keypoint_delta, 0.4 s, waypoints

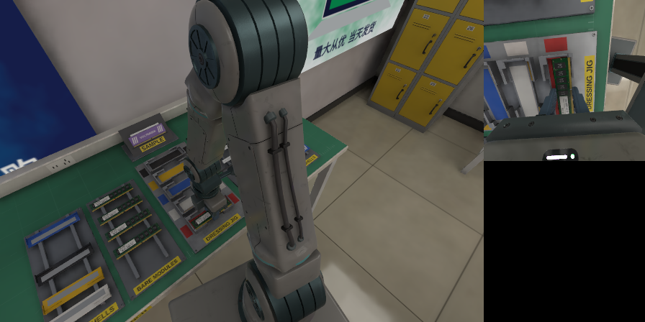R -92 649 358, 0 100 0, 64 0 -77, 30. Base. Camera 674, 0 76 65, 100 0 0

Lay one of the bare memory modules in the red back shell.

R500500500491500511510500488
